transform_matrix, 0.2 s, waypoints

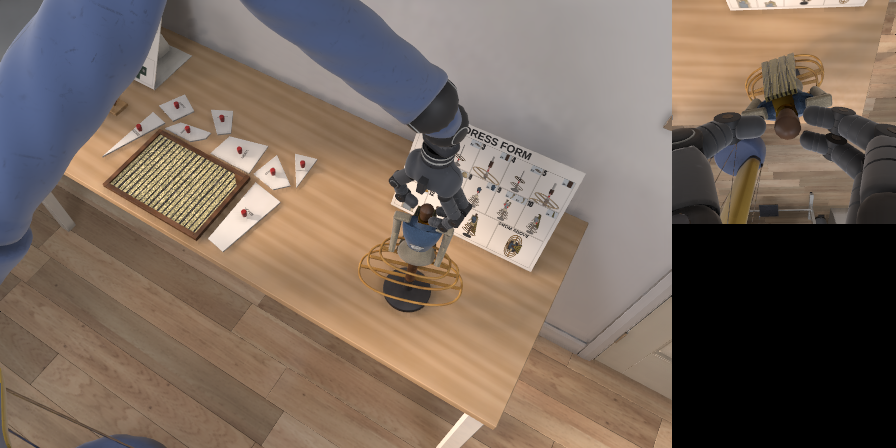R 204 -1006 1134, -1 -1 -100, -82 -58 1, 37, tips 0 -30 158, 15 29 160, -15 29 160. Base. Camera -326 -639 2087, 50 -17 -85, -32 -95 0
matrix: 0.578 -0.816 -0.008 0.204 -0.816 -0.578 -0.008 -1.006 0.002 0.012 -1.000 1.134; gripper: 0.037; thumb: 0.000 -0.030 0.158; index: 0.015 0.029 0.160; middle: -0.015 0.029 0.160
base: 0.000 0.000 0.000

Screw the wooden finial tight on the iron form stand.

matrix: 0.897 -0.443 -0.005 0.202 -0.443 -0.897 -0.002 -1.006 -0.004 0.004 -1.000 1.135; thumb: 0.000 -0.029 0.158
